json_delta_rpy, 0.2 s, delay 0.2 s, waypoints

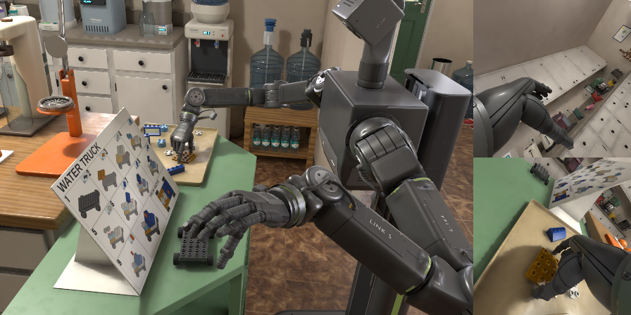R 523 -333 15, 0 1 -100, 41 91 1, 48, tips 13 -2 104, 13 80 105, 5 37 63, -8 34 56, -18 33 50. L 420 518 338, 66 56 -50, -38 -32 -87, 81, tips 13 10 103, 18 -89 104, 3 -90 105, -11 -90 102, -24 -88 86. Base. Camera 410 932 690, -5 -88 -47, -100 3 4

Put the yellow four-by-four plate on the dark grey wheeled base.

{"right": {"position": {"x": 0.0, "y": 0.1, "z": -0.9}, "rotation": {"roll": 0.1, "pitch": -0.1, "yaw": 0.0}, "grip": 0.44, "thumb": {"thumb_x": -0.1, "thumb_y": 6.9, "thumb_z": 0.3}, "index": {"index_x": 0.0, "index_y": -8.6, "index_z": 0.4}, "middle": {"middle_x": 0.2, "middle_y": 0.0, "middle_z": -1.4}, "ring": {"ring_x": -0.1, "ring_y": 0.5, "ring_z": -0.4}, "little": {"little_x": 0.4, "little_y": 0.0, "little_z": -0.9}}, "left": {"position": {"x": 0.8, "y": -0.2, "z": -0.3}, "thumb": {"thumb_x": -0.1, "thumb_y": 0.0, "thumb_z": 0.0}, "index": {"index_x": 0.0, "index_y": 0.1, "index_z": 0.0}, "middle": {"middle_x": 0.0, "middle_y": 0.1, "middle_z": 0.0}, "ring": {"ring_x": 0.0, "ring_y": -0.1, "ring_z": 0.0}}, "base": {"forward": 0.0, "left": 0.3, "turn_left": 0.0}}
